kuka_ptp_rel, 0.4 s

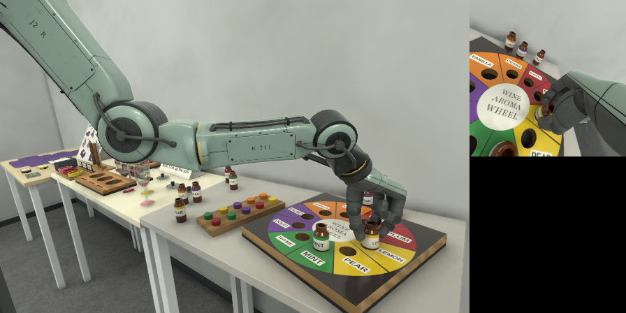R joints 74 24 67 15 -57 -26, 322 -607 69, 0 0 -100, 61 -79 0, 29, tips 19 29 149, 31 76 151, 8 79 150, -14 52 67. Torso joints 791. Base. Camera -243 -503 384, 92 31 -24, 30 -95 -8

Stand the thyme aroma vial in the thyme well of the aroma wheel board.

PTP_REL {A1 -0.71, A2 -1.03, A3 4.46, A4 -0.99, A5 -3.12, A6 1.82}
GRIP(56.6)
SET_thumb({thumb_x 0.3, thumb_y -11.8, thumb_z 0.0})
SET_index({index_x -0.5, index_y 16.1, index_z -1.1})
SET_middle({middle_x 0.0, middle_y 13.8, middle_z 0.0})
SET_ring({ring_x 0.0, ring_y -0.9, ring_z 7.8})
